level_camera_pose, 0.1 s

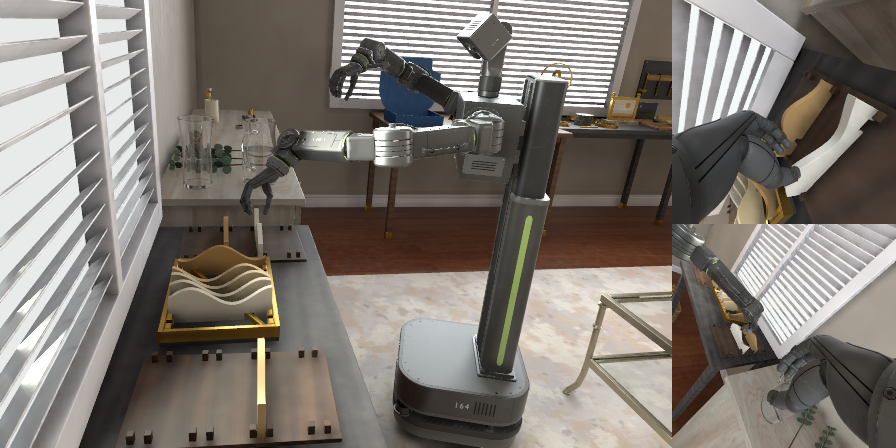R 35 207 1705, -19 96 -20, -67 -28 -68, 26, tips 13 20 104, 18 59 105, 3 59 105, -11 59 102, -23 60 92. L -180 470 1288, 8 93 -37, 98 0 20, 26, tips 12 -20 104, 18 -58 105, 3 -59 105, -11 -59 103, -23 -60 91. Base. Camera 1331, 2 36 93, 100 -6 0
R509552676481596480433472432026t500500500i500500500m500500500r500500500l500500500 L455617572508593463598500520026t500500500i500500500m500500500r500500500l500500500 B500500500

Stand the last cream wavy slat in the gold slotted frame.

Rt500499500m500501500 L455625572507593463598500520026t500499500m500501500r500502500l500501500
